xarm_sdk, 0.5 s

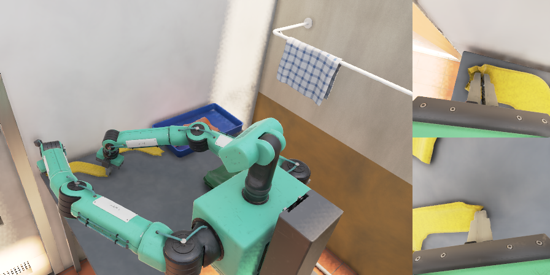R 757 131 14, 17 9 -98, -83 -52 -19, 0. L 898 330 17, 41 0 -91, 3 -100 1, 4. Base. Camera -298 592 1100, 55 -57 -61, -66 -74 9
right.set_servo_cartesian([756.9, 131.3, 13.7, -168.8, -1.1, -58.0])
right.set_gripper_position(0)
left.set_servo_cartesian([897.9, 330.4, 16.9, 179.4, -24.3, 1.8])
left.set_gripper_position(28)
base.move(0.0, 0.0, 0.0)

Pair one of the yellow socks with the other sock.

right.set_servo_cartesian([757.4, 131.8, 17.3, -168.9, -1.2, -58.0])
left.set_servo_cartesian([897.6, 330.6, 13.1, 179.4, -24.2, 1.7])
left.set_gripper_position(46)
base.move(0.1, 0.0, 0.0)
